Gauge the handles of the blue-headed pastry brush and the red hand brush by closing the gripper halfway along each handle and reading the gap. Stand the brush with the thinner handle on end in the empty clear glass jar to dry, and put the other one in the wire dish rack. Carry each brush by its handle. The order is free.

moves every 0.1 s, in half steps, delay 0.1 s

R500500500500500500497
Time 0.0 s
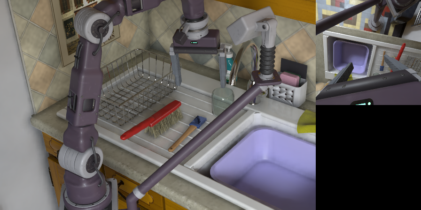C533 R516679552507600504404505528110e454620527

R499504504498490499500
R497512510496476495490
R493524520494456491500
R490532530493438485493
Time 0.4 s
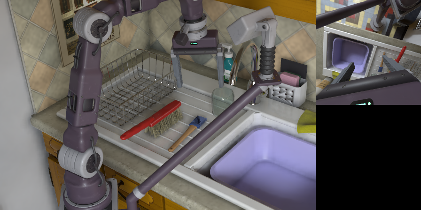C533 R515680553509600503402508517100e453620527

R487540538490424483500
R487544542489414482492
R485544544488410479500
R484544545490410480492
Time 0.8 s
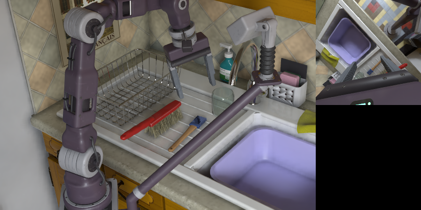C533 R513689561519598503410519461085e449619525

R483546547490408480500
R485546548490408480493
R483544547490410480500
R483546547489410482492
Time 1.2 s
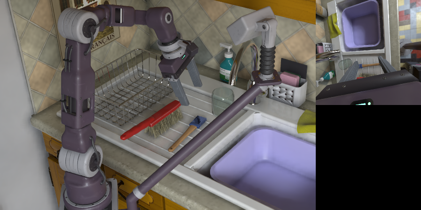C533 R510699571529595511456524413070e446618523

R483548547487410481500
R484546545490410480492
R482548541490410480500
R485550538490410480493
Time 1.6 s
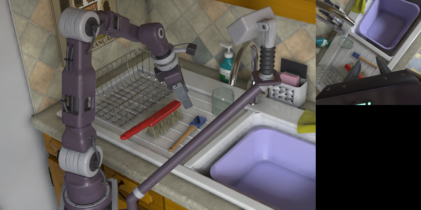C533 R506709581531592523521517404054e446618525

R484552535489408482500
R488554531489410482500
R487568528492430484500
R487588528496462492500
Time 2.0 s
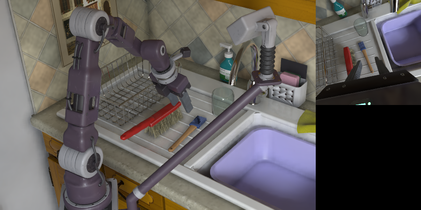C533 R503720588525591534576503435047e451620529

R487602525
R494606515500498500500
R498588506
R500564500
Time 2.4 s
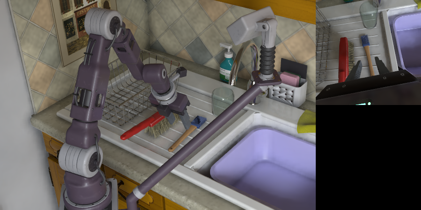C533 R501741592523591535583500444047e457627545

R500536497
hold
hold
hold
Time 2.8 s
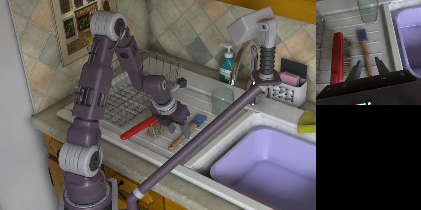C533 R501747592524590535583500444047e459632552

hold
R504500518500500500494
R510500534501500498487
R512500548501498498500
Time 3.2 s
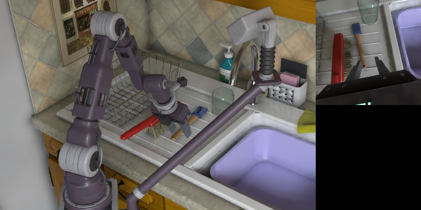C533 R501747594524590535583500444046e459632553

R514500552501498498494
R512500548
R509500539
R505500524503500500500
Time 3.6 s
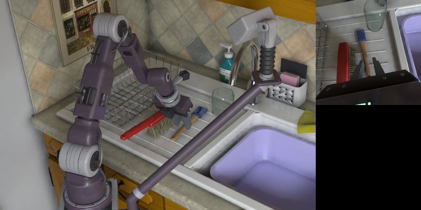C533 R504747604524590536583500444031e460635557

R503498512
R502498504
hold
hold
R499502502500500500503
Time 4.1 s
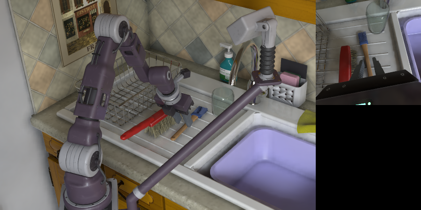C533 R505747607524590537583500444031e460636558

R500506503
R499508504
R498508503
R498508503
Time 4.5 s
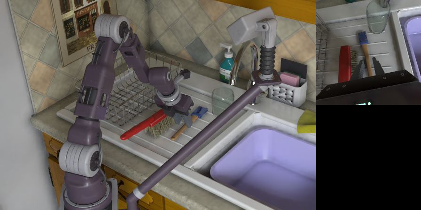C533 R504748607524590537583500444034e460637559

R498508503
R498508503
R499508502
R500508500
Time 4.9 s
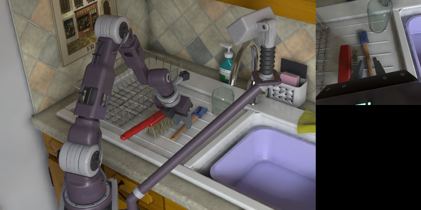C533 R504750608524590537583500444034e460638561

R500510500
R500510500
R500510500
R500510500
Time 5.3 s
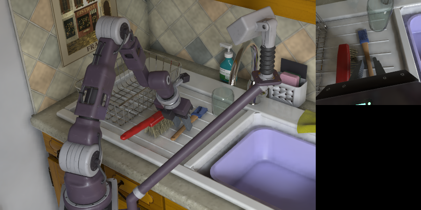C533 R504752608524590537583500445034e460640562

R500510500
R500508500
R500500500
hold
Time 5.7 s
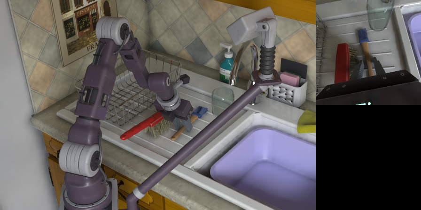C533 R504753608524590537583500444034e460641563

hold
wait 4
R500498500500500500466
hold
R500500500
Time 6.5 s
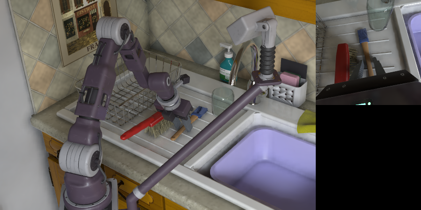C533 R504753608524590537583500444034e460640563

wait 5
R500500500500500500518
hold
hold
hold
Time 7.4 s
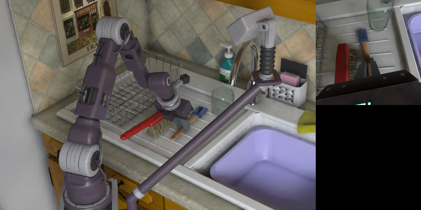C533 R504753608524590537583500444015e460640563

hold
hold
R498490496
R492470487
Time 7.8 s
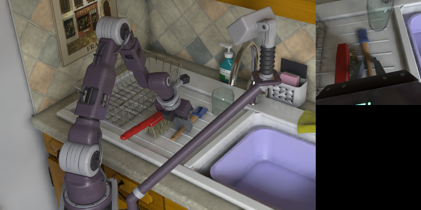C533 R504753608524590537583500444033e460640563

R484448478
R477430471
R467422464
R453422459
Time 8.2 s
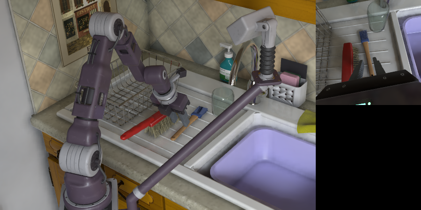C533 R501743604524590537583500444033e456633555

R438434455496502502509
R424452455492506504500
R411474455490510507516
R403492460489510509500
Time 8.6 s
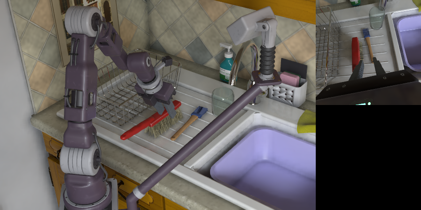C533 R487728594524591534582500442034e440622538

R405504463490510507512
R411508465491508506500
R425508470493506507500
R445506480494504505500
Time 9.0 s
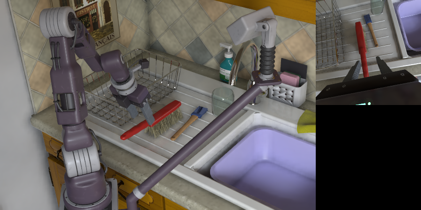C533 R470728587522594527578500437056e431620534

R465504487
hold
R497500498499502502503
hold
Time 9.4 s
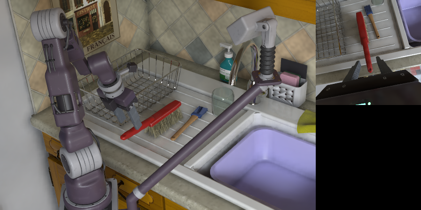C533 R462729584521595524577499436056e428620531

hold
hold
hold
hold
R504518505
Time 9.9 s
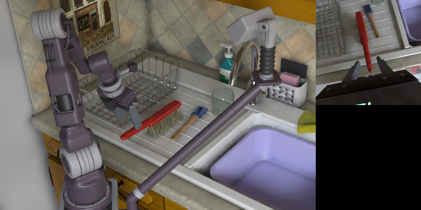C533 R462729584521595524576500435059e428620531

R509538511
R514554518501500498500
R516558519
R514550515503500500500
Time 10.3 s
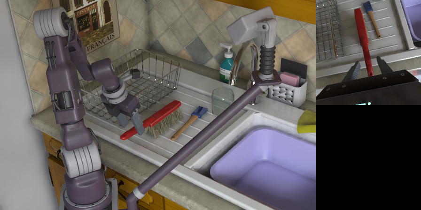C533 R465738587521595524576499435059e427623540

R509534511503500500500
R504518505
hold
hold
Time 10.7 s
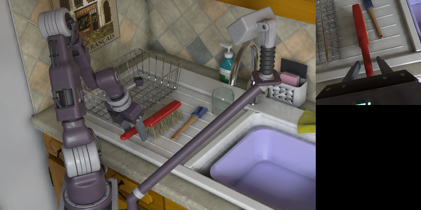C533 R466744589521594525576500435059e427628550

R500498500500500500460
R500500500500500500460
R500500500500500500460
hold
R500500500500500500460
hold
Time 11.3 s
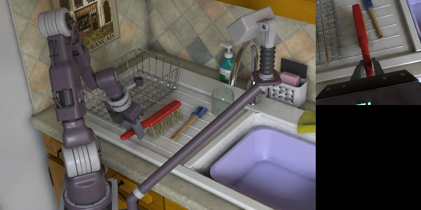C533 R466744588521594525576500435021e427628550

hold
hold
hold
hold
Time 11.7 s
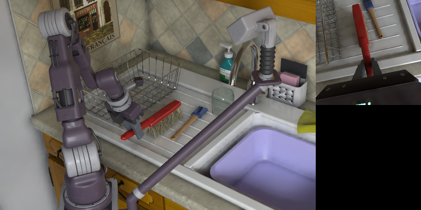C533 R466744588521594525576500435022e427628550

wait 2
R500476500
R500448500
R502418501
R499400504
R498390516
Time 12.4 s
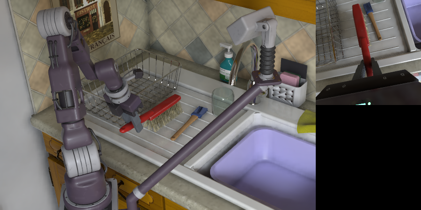C533 R466735588521595524576500435022e429623540

R494398533501498498500
R485416561502490497500
R477440587504480498500
R472470603503476500500
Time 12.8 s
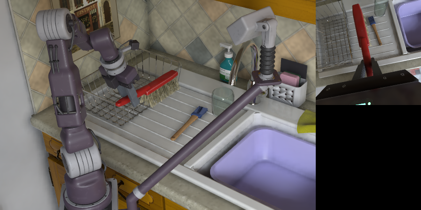C533 R464714594520595524577500437022e431619528

R472488610503476500500
R471500612504476498500
R468502613505478496500
R470504606504480498500
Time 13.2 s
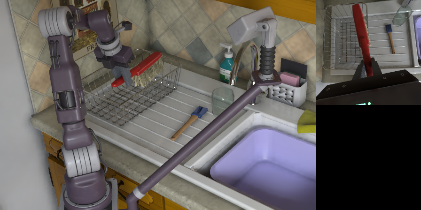C533 R458710616515595527587500451022e429624543

R472502596506482499500
R480502575506484499500
R486500549506490499500
R494500525
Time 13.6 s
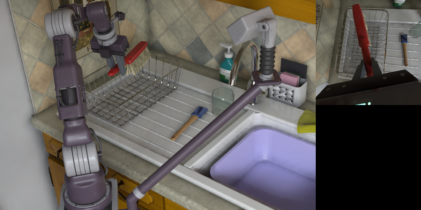C533 R452711636512595529593500464022e429633558

hold
hold
hold
R499518502
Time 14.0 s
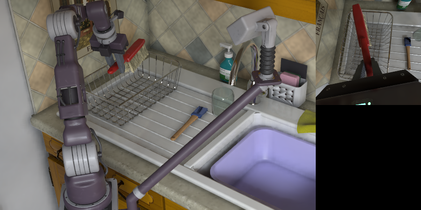C533 R452711638511595530594500465022e429633559

R499540502
R500566500
R502580501
R500586500
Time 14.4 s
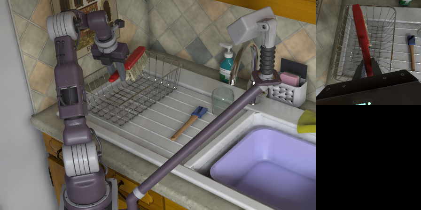C533 R452722638511595531594500465022e429635561

R500582500
R500568500
R500552500
R500536500
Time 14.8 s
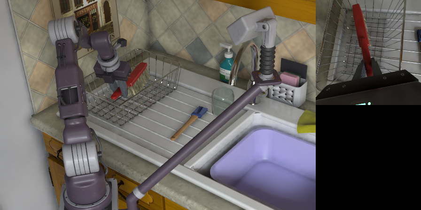C533 R452737638511595530594500465022e427641567

R500526500501500498526
R500514500
hold
hold
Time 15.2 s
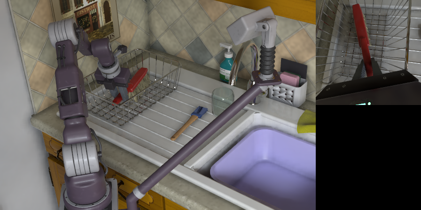C533 R452742638512594531594500465022e427643570

R500500500
hold
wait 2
R500478497
R498450496
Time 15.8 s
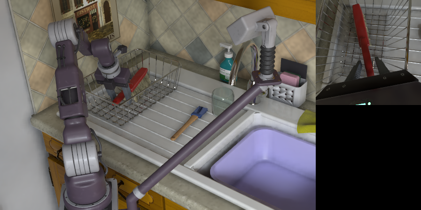C533 R452742638512594531594500465048e427643569

R499422494
R507408490
R530412482496502502500
R556428471492506504500
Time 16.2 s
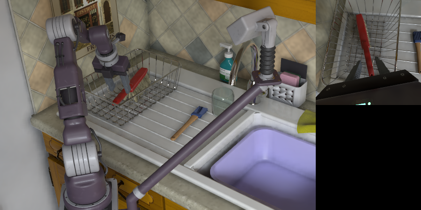C533 R452728637512594531594500465048e428637563

R579466463487510508500
R593502461484512508500
R601524460483512507500
R598532460483512507500
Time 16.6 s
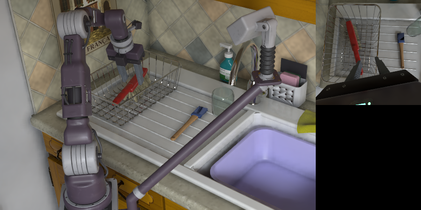C533 R466720630509597523591501459048e437634561

R598536460484512508500
R597538462485512507500
R591544463485512507500
R589552463485510507500
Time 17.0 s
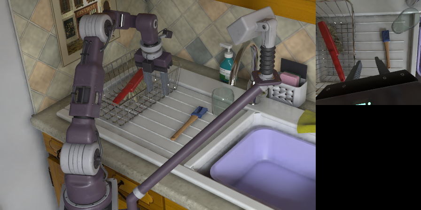C533 R486727622505599512588501452048e451640565

R581556467486510505500
R572556473490508503500
R551548480493506503500
R535534486
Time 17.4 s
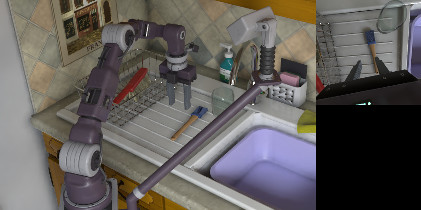C533 R503738615501600502584501446048e464650570

R516516495498502499500
R506506499
hold
hold
